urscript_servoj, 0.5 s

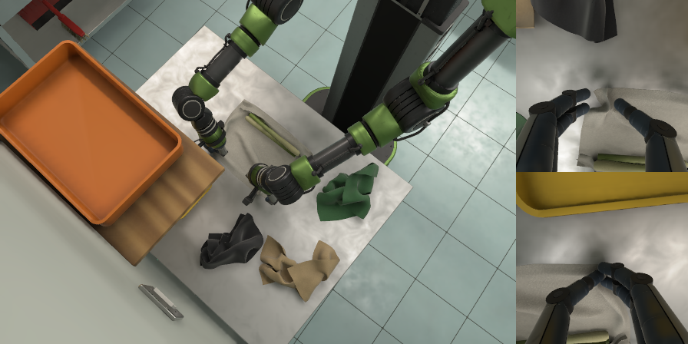R joints 6 7 64 39 -78 73, 472 -198 842, 0 -3 -100, 0 -100 3, 0, tips 0 -6 145, 12 3 146, -12 4 147. L joints -21 11 61 41 -63 95, 477 4 858, 0 3 -100, 0 -100 -3, 34, tips 0 26 146, 12 -25 147, -12 -25 147. Torso joints 842. Base. Camera 729 210 2141, -21 -19 -96, -66 75 0
servoj([0.1043, 0.1153, 1.1197, 0.6809, -1.3677, 1.2761]) # right
rq_move(255) # right
set_thumb([0.000, -0.006, 0.145]) # right
set_index([0.012, 0.003, 0.146]) # right
set_middle([-0.012, 0.004, 0.147]) # right
servoj([-0.3647, 0.1914, 1.0725, 0.7099, -1.1074, 1.6526]) # left
rq_move(187) # left
set_thumb([0.000, 0.026, 0.146]) # left
set_index([0.012, -0.025, 0.147]) # left
set_middle([-0.012, -0.025, 0.147]) # left
set_torso([0.842])
set_base([0.000, 0.000, 0.0000])

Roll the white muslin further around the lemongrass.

set_thumb([0.000, 0.019, 0.130]) # right
set_index([0.012, -0.016, 0.136]) # right
set_middle([-0.012, -0.016, 0.136]) # right
servoj([-0.3672, 0.2290, 0.9530, 0.7385, -1.0388, 1.6002]) # left
rq_move(186) # left
set_thumb([0.000, 0.027, 0.146]) # left
